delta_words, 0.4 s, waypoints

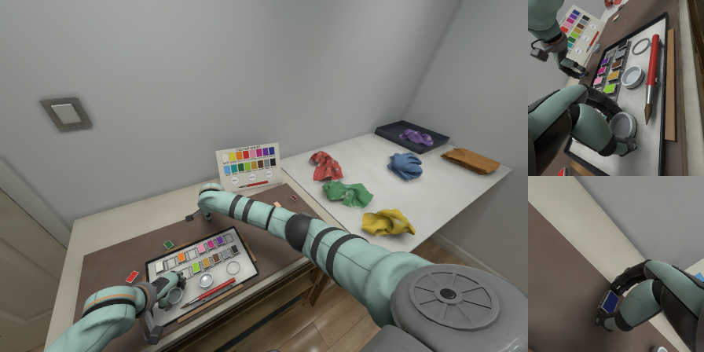R -196 593 489, 1 100 0, -48 1 88, 40, tips 13 13 105, 18 66 105, 4 66 106. L -217 589 207, 1 100 1, -27 2 -96, 38, tips 13 -12 104, 18 -63 106, 4 -63 106. Base. Camera 626, 3 62 78, 100 -4 0

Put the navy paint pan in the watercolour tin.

R down 1 close 14t500508499i500493500m500494499 L away 1 open 4t500502500i500497500m500498500 B500500500
